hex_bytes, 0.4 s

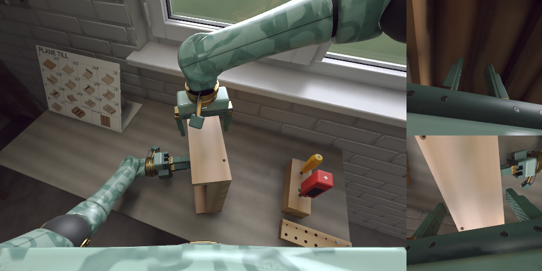R 3 403 305, 4 100 0, -99 4 -11, 106. L -43 601 304, 99 -1 12, -1 -100 -1, 38. Base. Head 0 55. Camera 704, 0 82 57, 100 0 0

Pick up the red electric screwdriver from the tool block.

8067F76D08098017FF09E800800800800800800A6B800800800800800
